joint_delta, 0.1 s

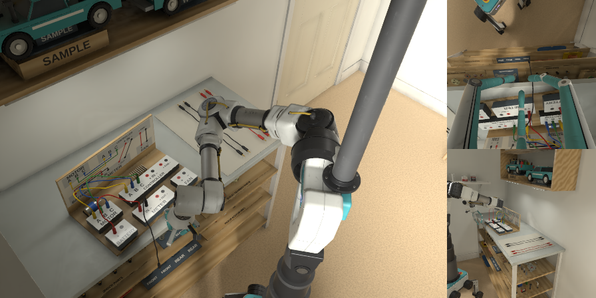R joints 67 30 -97 132 52 -103 82, 416 -54 881, 21 -17 -96, 92 35 14, 36, tips 0 -25 199, 21 12 199, -21 12 199. Torso joints 416. Base. Camera 180 654 2107, 9 -67 -73, -98 -17 4

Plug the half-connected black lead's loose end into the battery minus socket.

R473445442456439504652501t500500500i500500500m500500500 B500500500
